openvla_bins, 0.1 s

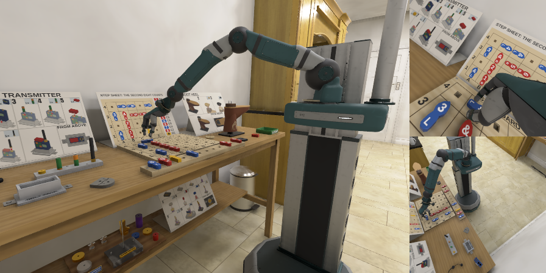R -278 -15 1005, -20 98 2, -82 -18 55, 12, tips 15 28 124, 16 66 126, 7 43 68. Base. Camera 250, 1 -98 -21

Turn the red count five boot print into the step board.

133 128 118 136 117 124 32 128 128 128 128 128 128 128 128 128 128 128 128
